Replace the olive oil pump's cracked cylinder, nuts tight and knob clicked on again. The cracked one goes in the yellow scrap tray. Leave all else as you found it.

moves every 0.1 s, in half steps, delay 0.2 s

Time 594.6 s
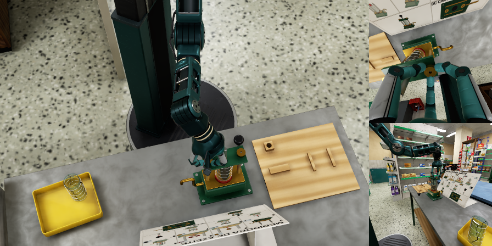C561 R508860420500600501428499569022t500480651i516509651m484509651e497809499

R500498500497558500500t500501500i498499499m502499499
R500498500499504501500t500499500i501500500m499500500
R501500501501448501500t500499500
R499500501501408501500
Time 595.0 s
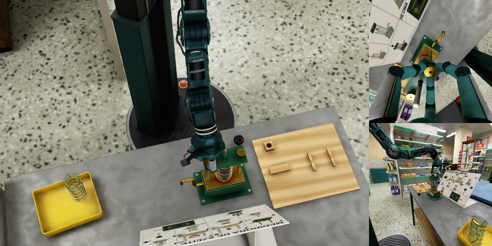C561 R508860420500600500475500597023t500480651i517510651m483510652e499811503

R497500500500390500500
R499500499499386499500
R501500499501384499500
R503498500501400499500t500500501
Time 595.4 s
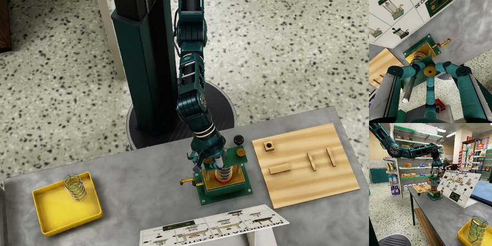C561 R508860420499600500429499570025t500478651i518510651m482510652e496809498

R500498500501442499500t500505498i493496497m508495497
Rt500511495i486492493m515491492
Rt500512495i484491492m517490491
R500498500500512500500t500507497i490494495m511494494
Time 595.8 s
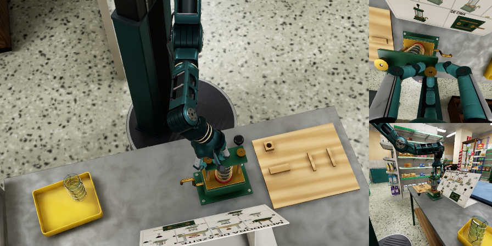C561 R508860420500600500401500510023t500480651i517510651m483510651e494800488

R500498500500554500500m510494495
R500498500500594500500
R501498501499612501500m511493494
R501500501499614501500t500509496i488493494m513492493
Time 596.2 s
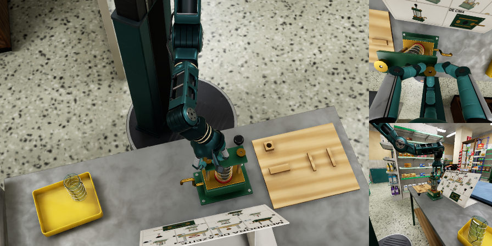C561 R508860420500600501406499535022t500480651i516509651m484509651e495805494

R500500500500614500500t500511495i486492493m515491492
R501498499499600499500i485491492m516491491
R501498499497558500500
R501498499499520501500t500511495
